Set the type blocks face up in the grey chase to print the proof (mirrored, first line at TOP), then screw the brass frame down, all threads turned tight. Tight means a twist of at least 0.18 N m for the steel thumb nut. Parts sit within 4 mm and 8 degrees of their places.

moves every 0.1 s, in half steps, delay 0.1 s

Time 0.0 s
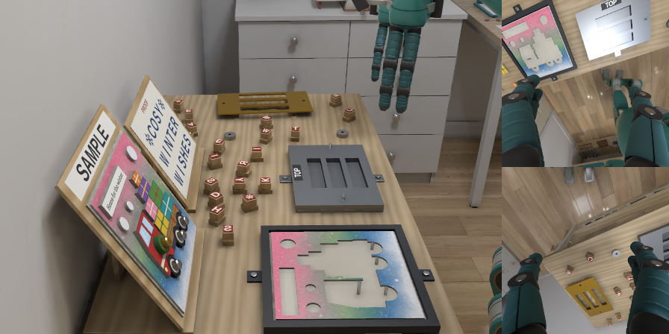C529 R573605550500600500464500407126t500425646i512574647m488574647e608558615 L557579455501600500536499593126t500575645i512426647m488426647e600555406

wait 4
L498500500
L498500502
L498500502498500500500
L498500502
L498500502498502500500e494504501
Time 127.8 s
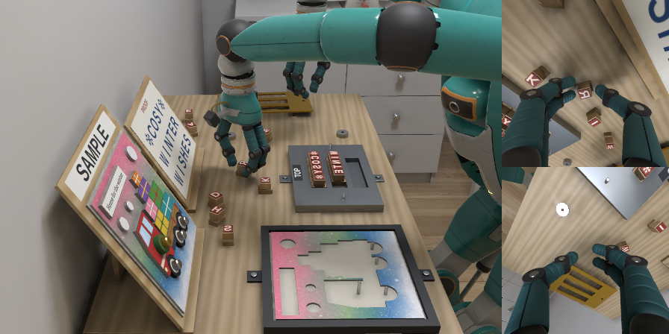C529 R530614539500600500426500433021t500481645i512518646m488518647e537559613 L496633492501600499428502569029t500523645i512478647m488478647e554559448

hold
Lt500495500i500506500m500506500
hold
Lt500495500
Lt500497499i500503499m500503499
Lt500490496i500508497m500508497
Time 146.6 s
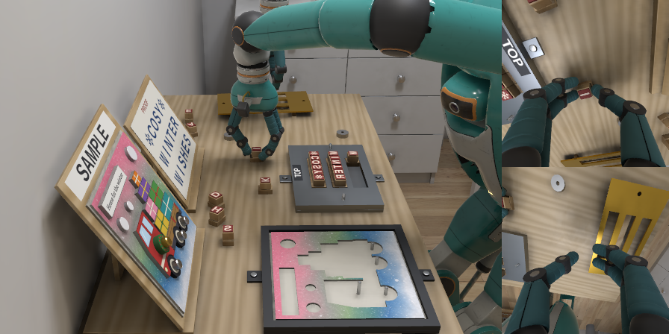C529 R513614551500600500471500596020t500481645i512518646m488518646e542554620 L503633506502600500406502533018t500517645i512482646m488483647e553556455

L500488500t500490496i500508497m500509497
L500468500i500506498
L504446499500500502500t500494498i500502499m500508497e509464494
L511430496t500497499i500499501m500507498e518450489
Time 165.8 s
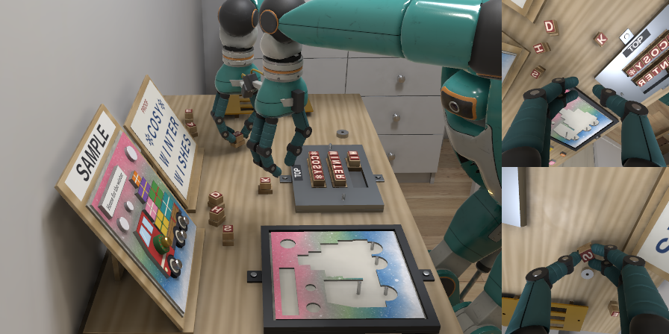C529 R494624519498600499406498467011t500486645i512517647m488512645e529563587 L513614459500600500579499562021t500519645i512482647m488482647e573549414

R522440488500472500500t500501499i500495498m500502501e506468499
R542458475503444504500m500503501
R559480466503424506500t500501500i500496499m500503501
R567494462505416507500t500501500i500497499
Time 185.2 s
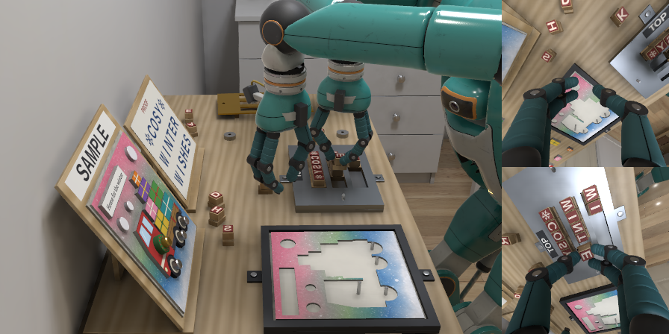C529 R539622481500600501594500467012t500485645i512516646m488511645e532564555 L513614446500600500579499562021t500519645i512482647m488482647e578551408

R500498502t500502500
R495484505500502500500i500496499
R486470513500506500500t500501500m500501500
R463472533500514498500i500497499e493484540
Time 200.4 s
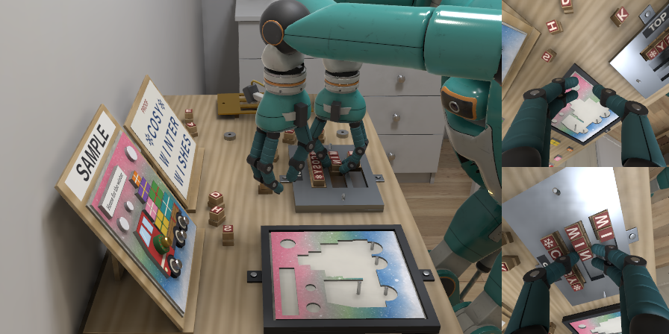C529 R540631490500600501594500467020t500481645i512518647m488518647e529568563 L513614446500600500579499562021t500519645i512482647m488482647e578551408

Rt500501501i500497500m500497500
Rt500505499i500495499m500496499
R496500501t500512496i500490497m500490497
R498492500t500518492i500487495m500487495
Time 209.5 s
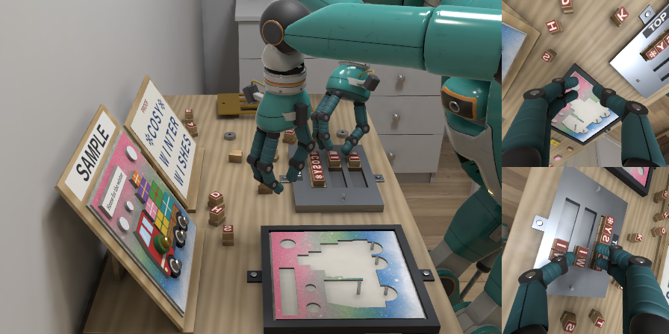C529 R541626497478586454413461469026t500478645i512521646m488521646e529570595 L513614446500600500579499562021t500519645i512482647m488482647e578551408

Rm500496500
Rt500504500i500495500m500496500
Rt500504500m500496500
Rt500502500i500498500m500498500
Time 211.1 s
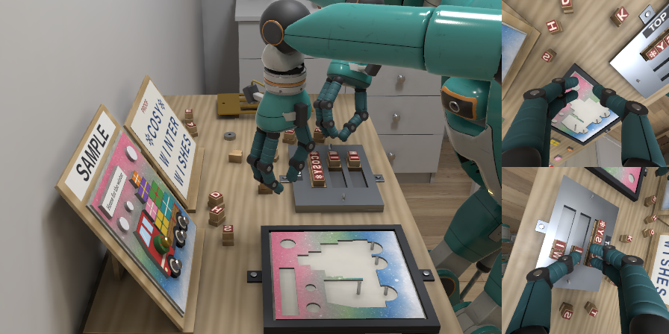C529 R541618497478586454413461469013t500485646i512514647m488515647e530566595 L513614446500600500579499562021t500519645i512482647m488482647e578551408

hold
R497494517499504494500
R492488538496510489500
R483492568493516481500e529496588
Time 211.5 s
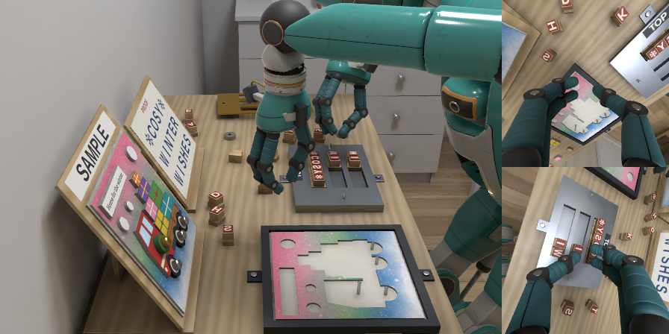C529 R540617503481586453409466475013t500485646i512514647m488515647e531565600 L513614446500600500579499562021t500519645i512482647m488482647e578551408

R477498593492520475500e548496614
R473500612493522469500e567498633
R472500618492524467500e582496626
R470504621494526465500e593490614
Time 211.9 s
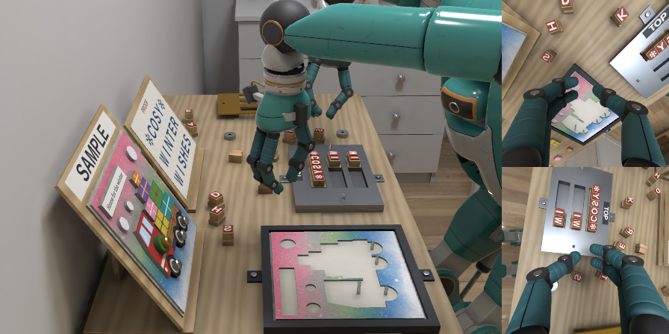C529 R535617524491586450402485491013t500485646i512514647m488515647e545564628 L513614446501600500579499562021t500519645i512482647m488482647e578551408

R473510612497524468500e586488589
R480534583498518476500e560494555
R489554544498510486500e529508527
R495550517499504494500
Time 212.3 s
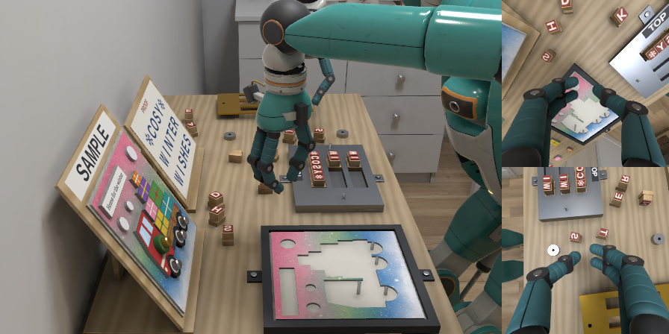C529 R531625542500586448400503505013t500485646i512514647m488515647e558564641 L513614446500600500579499562021t500519645i512482647m488482647e578551408

R499536504
R500520500
hold
hold
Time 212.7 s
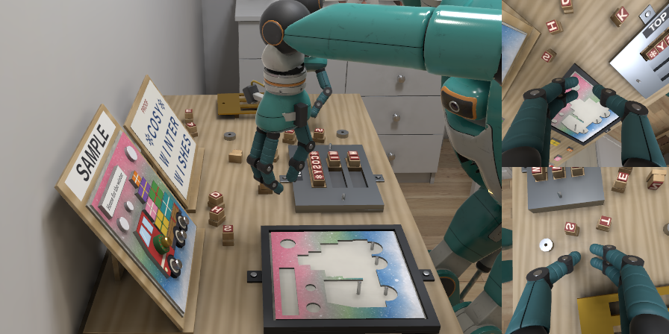C529 R530628542500586449400503505013t500485646i512514647m488515647e558565641 L513614446500600500579499562021t500519645i512482647m488482647e578551408

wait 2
L509500519500488500500t500503500i500497500m500497499
L519502541500472498500
L532504568499456494500t500503500i500497500
L542506590497440492500
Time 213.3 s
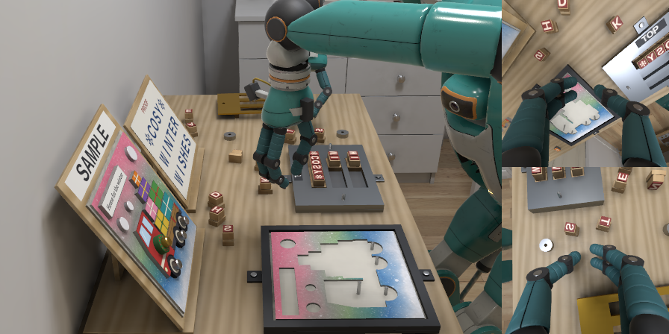C529 R530628542500586449400503505013t500485646i512514647m488515647e558565641 L517614455502600500565499576026t500522645i512479647m488479646e576549410

L551506607496428490500e473476543
L554506615496422490500e469472554
L554506617494420491500e468474560
L556506616492420491500e467474569
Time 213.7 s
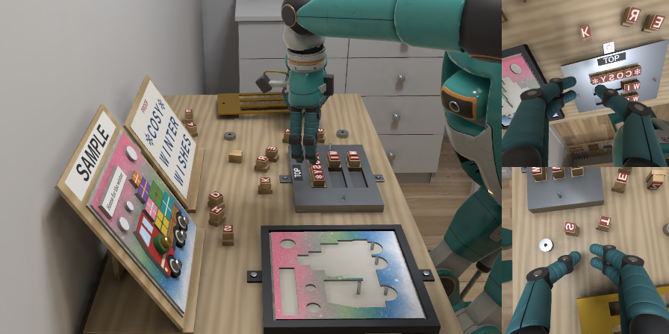C529 R530628542500586449400503505013t500485646i512514647m488515647e558566641 L530616482509600499507501600027t500523645i512479647m488479646e570544421

L550508603492430491500
L541508584493442493500
L528512556495460497500
L518514531498476498500
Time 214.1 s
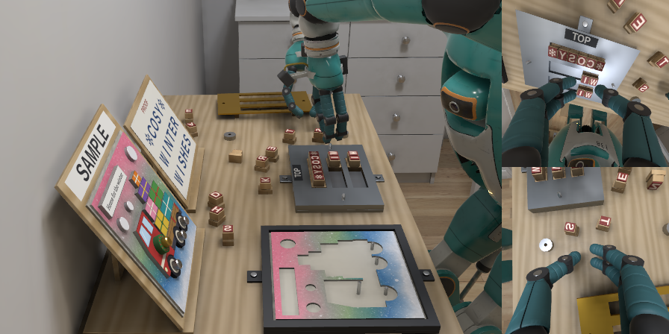C529 R530628543500586449400503505013t500485646i512514647m488515647e558566641 L538617497513599498472506596027t500523645i512479647m488479646e564541434

L508510511
hold
hold
hold
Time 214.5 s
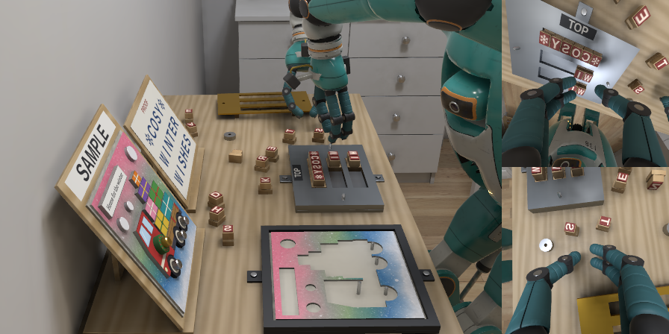C529 R530628542500586449400503505013t500485646i512514647m488515647e558566641 L539619498514599498468506595027t500523645i512479647m488479646e564541435

hold
L502492498502510502500t500509500i500491500m500491500
L504486497505524505500t500516500i500483500m500483500
L507488493508542511500t500515500i500485500
L510496490509558515500m500490500
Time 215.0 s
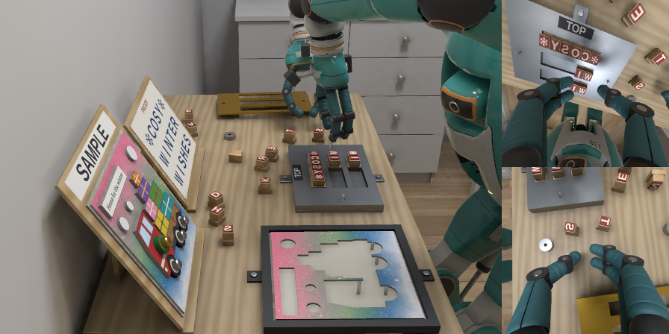C529 R530628542500586449400503505013t500485646i512514647m488515647e558566641 L539617498511599499480503598048t500533646i512468647m488469646e565541432

L512500488509572517500e517500467
L514502487507578519500
L516500487505580519500
L516502487501580520500
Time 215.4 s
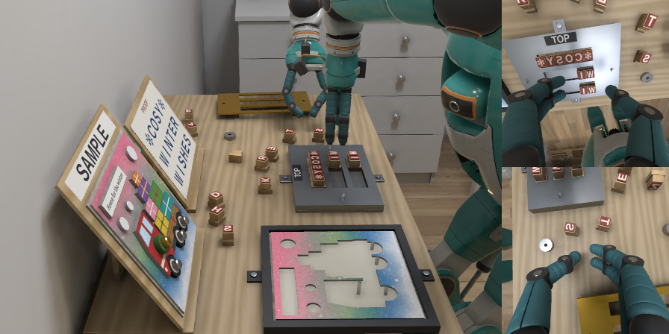C529 R530628542500586449400503505013t500485646i512514647m488515647e558565641 L542617496498600503534498594060t500539645i512463647m488462646e569542424

L514500487500580522500e521506466
L514502487498578523500e523502468
L514502487494578523500e521502470
L514500487492578526500e522502474
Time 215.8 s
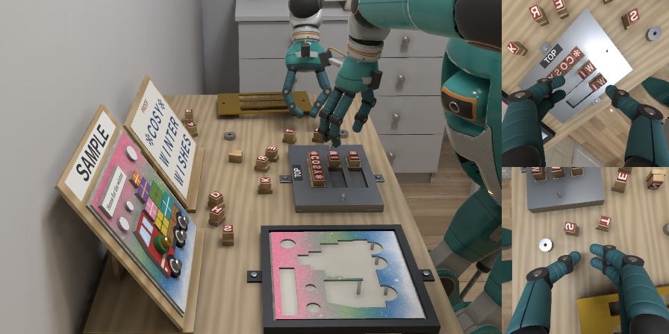C529 R530628542500586449400503505013t500485646i512514647m488515647e558566641 L545617493483598508584511553060t500539645i512462647m488462646e574543417

L516502487488578526500
L516502485486578525500
L514502487482576527500
L512506488480572528500e519502481
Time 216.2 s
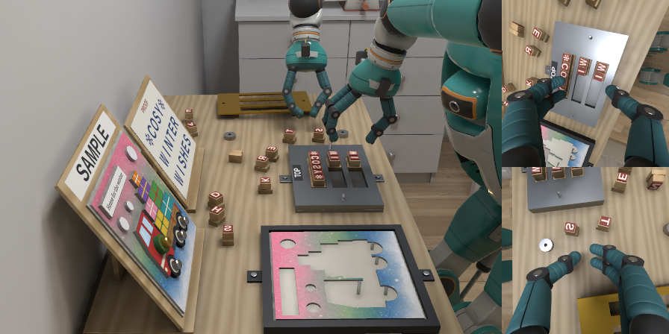C529 R530628542500586449400503505013t500485646i512514647m488515647e558566641 L548617490469594512595531496060t500539645i512462647m488462646e578544411

L503522493483558521500e507508491
L492538499487544516500
L488540502493524509500
L488530502
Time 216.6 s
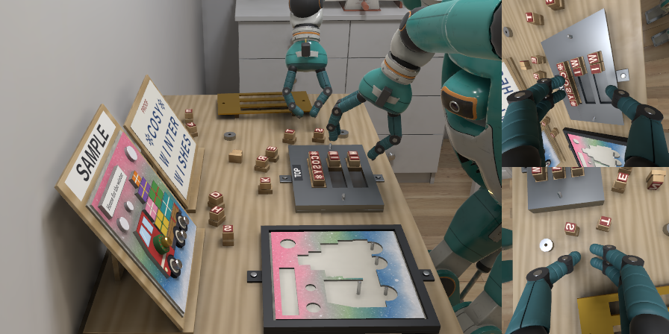C529 R530628542500586449400503505013t500485646i512514647m488515647e558566641 L547624489462591515583541462060t500539645i512462647m488462646e578547410

L494516503
hold
L500500500
hold
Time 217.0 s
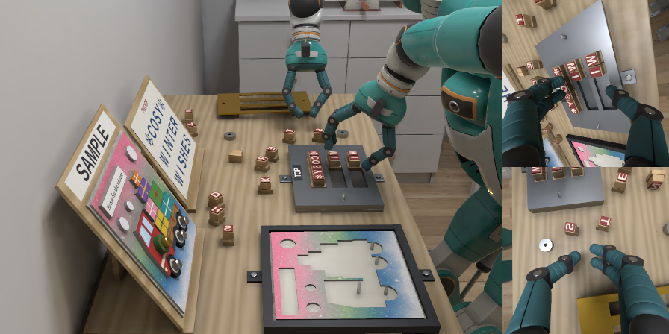C529 R530628542500586449400503505013t500485646i512514647m488515647e558565641 L546626490462591515583541462060t500539645i512462647m488462646e577549410

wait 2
Lt500481500i500483500m500484500
Lt500479499
Lt500479499
Lt500480497
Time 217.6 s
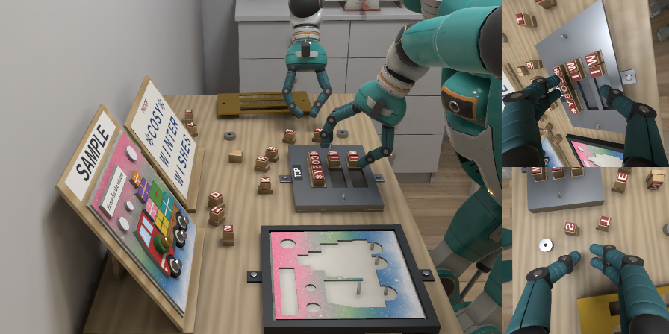C529 R530628542500586449400503505013t500485646i512514647m488515647e558566641 L546626490462591515583541462057t500523645i512449647m488449647e577549410

Lt500480496
hold
Lm500499500
hold
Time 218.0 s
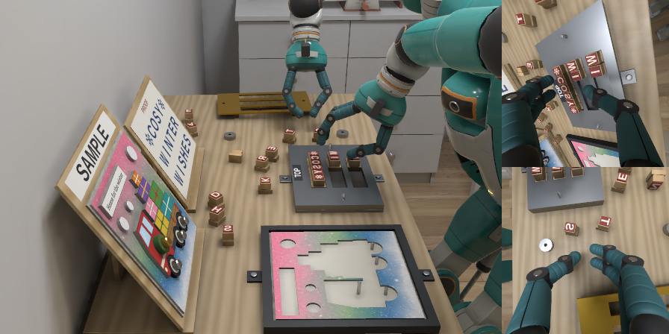C529 R530628542500586449400503505013t500485646i512514647m488515647e558566641 L546626490462591515583541462039t500502642i512446647m488447646e577549410

hold
L506510501
L511522502498502500500
L505530503
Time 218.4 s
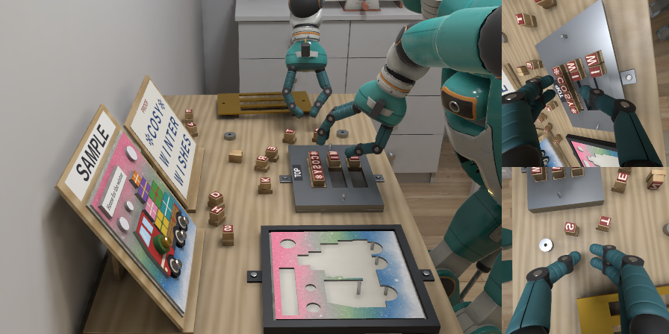C529 R530628542500586449400503505013t500485646i512514647m488515647e558566641 L547628490462591515583541461037t500500641i512446647m488446647e576550410

L497530505
L492524503
L492520503
L492516503
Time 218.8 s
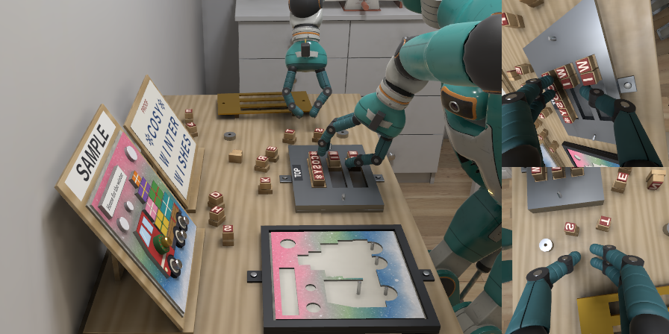C529 R530628542500586449400503505013t500485646i512514647m488515647e558565641 L546633491462591514583541461036t500499640i512446647m488446647e573554412

L494514501t500502501
L496512501t500507503
Lt500513506
Lt500516508i500501500
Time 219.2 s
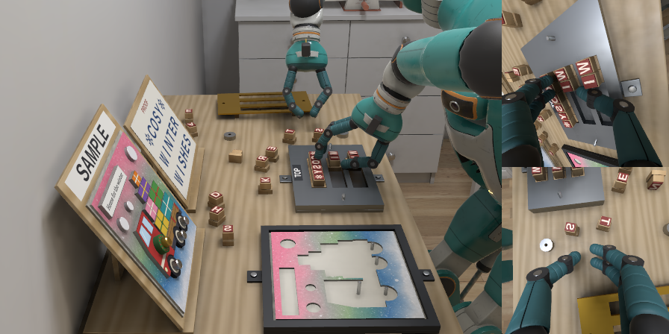C529 R531628542500586449400503505013t500485646i512514647m488515647e558565641 L545634491461591515582541461035t500497638i512445646m488446646e573555412

Lt500517508i500502501m500500501
Lt500503503i500509500
Li500522500
Lt500492495i500522500m500501500
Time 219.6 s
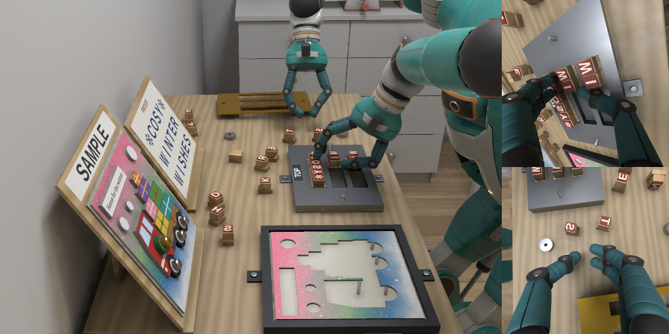C529 R531628542500586449400503505013t500485646i512514647m488515647e558566641 L545634491461591515582542461034t500498638i512448647m488445647e573555412

Li500522500
Li500522499
hold
Li500521499
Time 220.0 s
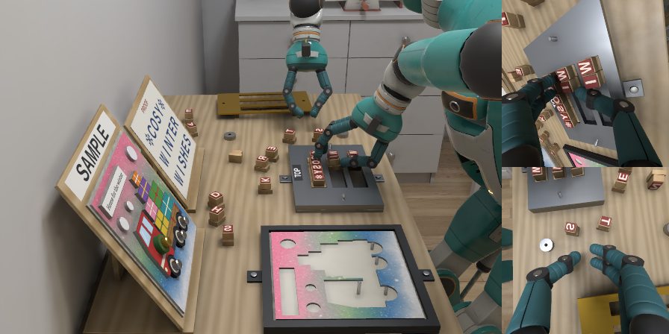C529 R531628542500586449400503505013t500485646i512514647m488515647e558566641 L545634491460591515582542461024t500492634i512457647m488445647e573555412

Lt500496497i500514499
Lt500496498i500516499m500502500
Lt500495497i500517498m500503500
Lt500495497i500518498m500504500
Li500519498m500505500
Lm500506501
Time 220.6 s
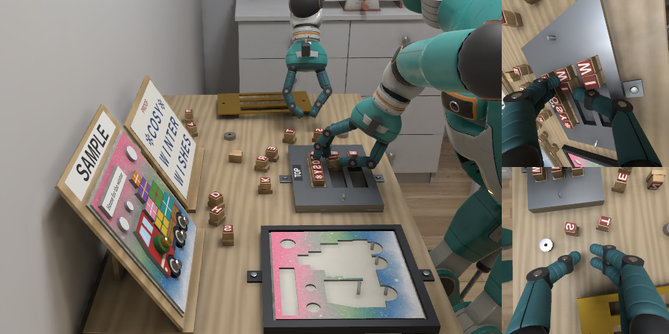C529 R531628542500586449400503505013t500485646i512514647m488515647e558566641 L545634491461591515582542461023t500491634i512457647m488445646e572555412

Lt500499500i500511499m500507501
Lt500508506i500507500m500507501
Lt500512508i500502500m500508501
Lt500514509i500498500m500508502
L504508497499500496500t500512507i500494500
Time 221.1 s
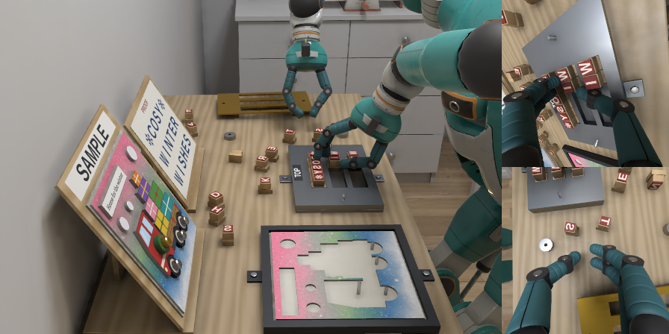C529 R531628542500586449400503505013t500485646i512514647m488515647e558565641 L545634491461591515582542461028t500497638i512457647m488447647e572555412

Lt500510506i500489500m500506502
Lt500508504i500493500m500505501
Lt500506502i500499500m500503500
Lt500504500i500503500m500502499
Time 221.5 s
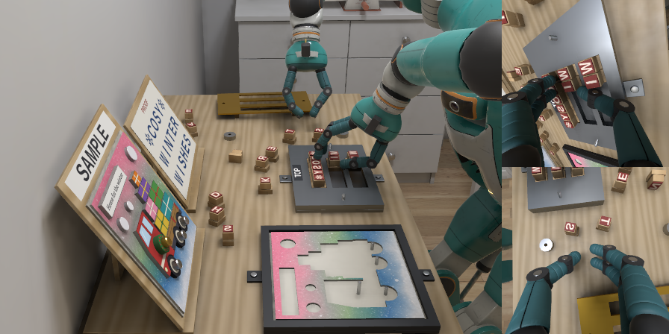C529 R531628542500586449400503505013t500485646i512514647m488515647e558566641 L545634491461591515582542461032t500497638i512450647m488447647e573555412

Lt500502499m500501498
Lt500499499i500502500m500501498
Lt500498499
Lt500496500m500503501
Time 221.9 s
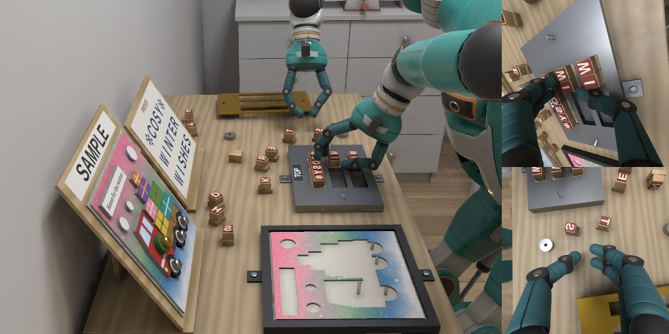C529 R531628542500586449400503505013t500485646i512514647m488515647e558566641 L545635491461591515582541461031t500495636i512452647m488444645e573555412

L500504500t500496501m500505503
L500498500t500498502m500507505
L500490500t500501501
L500482498t500503501m500511504e508476501
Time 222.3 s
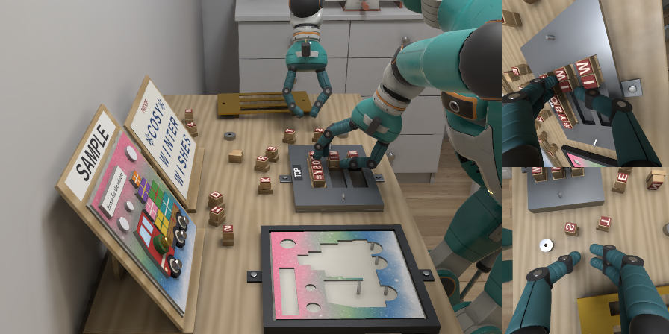C529 R530628542500586449400503505013t500485646i512514647m488515647e558566641 L545634491462591515582541461028t500494638i512452647m488445648e573555412

L502474498t500505500m500511502e511474496
L502466498t500503500m500502499e513478496
L502460498t500501500m500495497e515476495
L502466498t500498500m500492497e515474495
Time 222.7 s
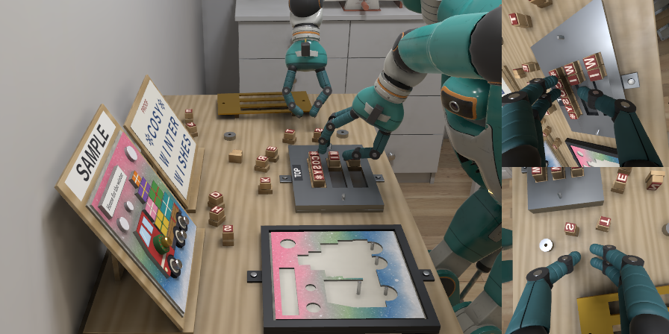C529 R530628542500586449400503505013t500485646i512514647m488515647e558566641 L546627490462591515583541461028t500497638i512452647m488452649e576549411

L502474498e513482494
L502486498
hold
hold
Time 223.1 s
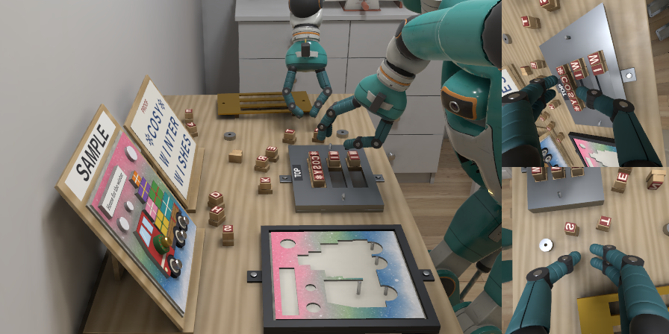C529 R530628542500586449400503505013t500485646i512514647m488515647e558566641 L546623490462591515583540461029t500495638i512452647m488446647e578547410

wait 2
R500480500t500494500i500506500m500505500 L498482500499500496500t500524507i500506500m500505500
R498460498502496502500t500491500i500509500m500508500 L498464500496500490500t500528508i500512500m500511500
R491448493504480511500 L498460500490500477500i500512500m500511500
R483448483508460523500m500505500 L496468503486500464500i500512500m500511500
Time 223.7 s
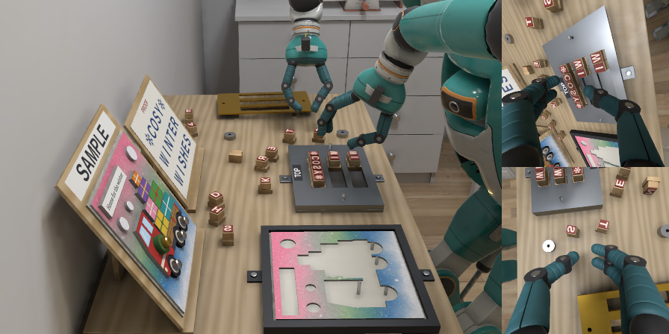C529 R530621542500586450400499498027t500477646i512521647m488521647e557564640 L546617490470595511586532460045t500519645i512461647m488455647e578543412

R474468476512440533500 L495478505485500458500i500512500m500512500
R469488471512430536500 L496486503485500462500i500512500m500512500
R469498471514426536500e454508455 L498492500489500473500i500506500m500512500
R469500471514424536500e455506449 L498496500495500483500i500505500m500512500
